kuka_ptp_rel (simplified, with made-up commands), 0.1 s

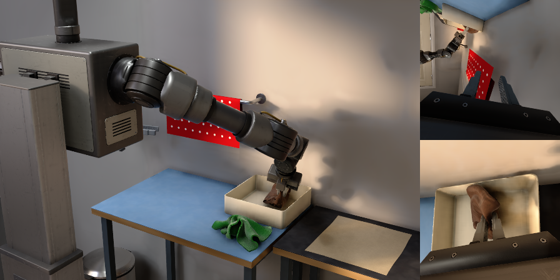R joints 53 41 -71 61 -39 -6 85, 664 -350 861, 46 29 -84, 21 -95 -22, 10. L joints 54 43 -94 68 20 42 -110, 636 212 1005, 42 -90 -6, 91 43 -1, 40. Torso joints 876. Base. Camera -900 -1088 1640, 79 53 -32, 55 -83 -1

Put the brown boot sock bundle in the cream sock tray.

R: PTP_REL {A1 0.10, A2 -0.24, A3 -0.14, A4 -2.21, A5 -0.05, A6 2.02, A7 -1.16}
R: GRIP(5.3)
L: PTP_REL {A1 -0.02, A2 -0.06, A3 0.04, A4 -0.15, A5 0.00, A6 0.09, A7 0.04}
